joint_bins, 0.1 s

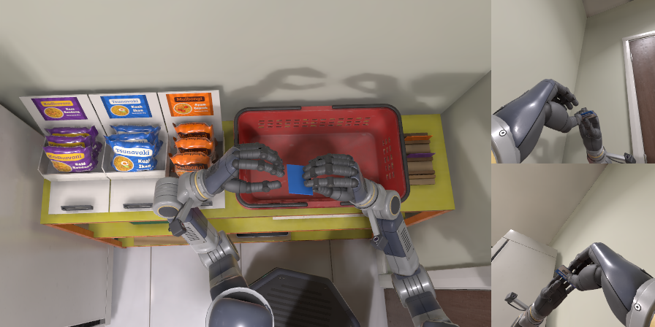R joints -5 35 -31 101 140 -32 -66, 362 136 1219, -20 96 20, 28 -14 95, 0, tips 15 40 124, 21 54 125, 4 51 125, -13 48 122, -27 50 109. L joints 35 37 9 116 115 -77 13, 355 201 1231, 7 -100 -3, -56 -1 -83, 18, tips 15 -30 124, 21 -63 126, 4 -63 125, -12 -64 122, -28 -66 110. Torso joints 496. Base. Camera 149 215 2061, 26 5 -96, 21 -98 0

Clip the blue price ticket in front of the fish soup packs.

133 127 121 133 123 139 141 0 128 128 128 128 128 128 128 128 128 128 128 128 128 128 128 124 129 129 125 133 127 115 48 128 128 128 128 128 128 128 128 128 128 128 128 128 128 128 128 128 128 128
